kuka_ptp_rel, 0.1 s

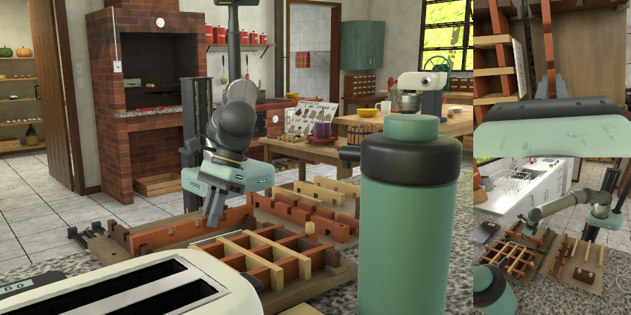R joints 22 62 -28 40 7 69 55, 649 -447 70, 0 -37 -93, -100 0 0, 13. Torso joints 514. Base. Camera 1372 -896 395, -79 57 -22, 59 81 -3

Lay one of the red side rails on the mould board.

PTP_REL {A1 -0.03, A2 0.05, A3 0.01, A4 0.27, A5 0.01, A6 -0.31, A7 0.02}
GRIP(0.2)
